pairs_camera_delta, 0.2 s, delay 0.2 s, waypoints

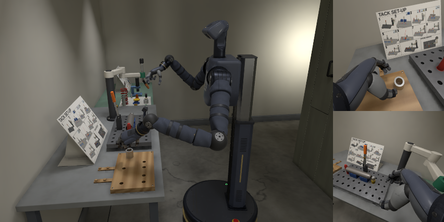R -92 -207 1775, -6 99 -15, -99 -8 -11, 62, tips 15 8 124, 24 85 125, 6 85 125, -10 40 66, -21 39 60. L -193 173 1243, -9 68 73, 99 -4 15, 58, tips 15 -10 124, 24 -83 125, 7 -83 125, -10 -40 66, -21 -39 60. Base. Camera 1495, -3 -94 -34

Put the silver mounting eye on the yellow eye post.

R: position x=+0 y=+1 z=+0 rotation rx=-0.2 ry=+0.2 rz=+0.4 grip=+1 thumb thumb_x=+0 thumb_y=-1 thumb_z=+0 index index_x=+0 index_y=+0 index_z=+0 middle middle_x=+0 middle_y=+0 middle_z=+0 ring ring_x=+0 ring_y=+0 ring_z=+0 little little_x=+1 little_y=+0 little_z=+0 | L: position x=-3 y=+25 z=+28 grip=-3 thumb thumb_x=+0 thumb_y=-2 thumb_z=+0 index index_x=+0 index_y=+1 index_z=+0 middle middle_x=+0 middle_y=+1 middle_z=+0 ring ring_x=+0 ring_y=+0 ring_z=+0 little little_x=+0 little_y=+0 little_z=+0 | base forward=+0 left=+0 turn_left=+0.1
